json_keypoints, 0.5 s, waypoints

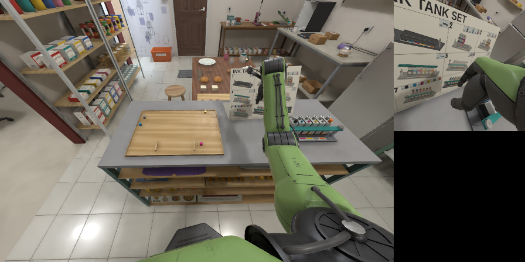R 628 -463 174, 0 6 -100, 57 -82 -5, 18, tips 15 24 124, 16 70 125, 6 43 74, -10 41 66. Base. Camera 128 -16 584, 65 -14 -75, -21 -98 0
{"arm": {"points": [628.1, -470.1, 293.6, 617.0, -447.8, 174.6, 638.5, -479.2, 172.8], "thumb": [14.8, 23.7, 124.1], "index": [15.5, 70.3, 125.5], "middle": [6.2, 43.3, 74.1], "ring": [-9.8, 40.5, 66.0]}, "base": [0.0, 0.0, 0.000]}

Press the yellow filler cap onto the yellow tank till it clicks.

{"arm": {"points": [625.9, -471.2, 293.6, 614.6, -449.3, 174.6, 636.1, -480.8, 172.9], "thumb": [15.0, 23.7, 124.4], "index": [15.8, 70.2, 126.0], "middle": [6.1, 43.4, 74.3], "ring": [-9.8, 40.6, 65.6]}, "base": [-0.1, 0.0, 0.058]}
